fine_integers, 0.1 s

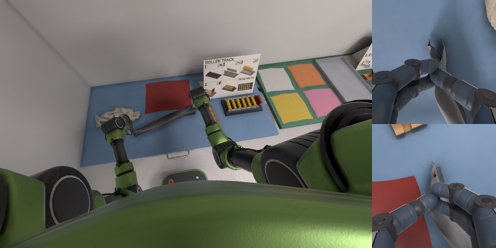R 598 -148 925, 0 0 -100, -99 13 0, 0, tips 0 -4 141, 12 5 144, -12 5 144. L 474 292 925, 0 0 -100, 99 -14 0, 0, tips 0 4 142, 12 -4 144, -12 -5 144. Base. Head -9 66. Camera 92 -8 1764, 40 -6 -91, -15 -99 0
59845,-14790,92459,-20738,23535,-27,0,0,-449,14133,1151,546,14374,-1152,539,14403,47350,29159,92472,23740,20566,16,0,0,424,14160,1152,-447,14389,-1151,-517,14425,0,0,0,-1493,11489

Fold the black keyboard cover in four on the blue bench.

57379,-15477,90662,-20740,23540,-26,0,0,1536,12864,1152,-1092,13499,-1151,-1178,13510,44842,28456,90635,23735,20564,22,0,0,-1670,12862,1152,1190,13510,-1151,1179,13538,0,-1,0,-1489,11487
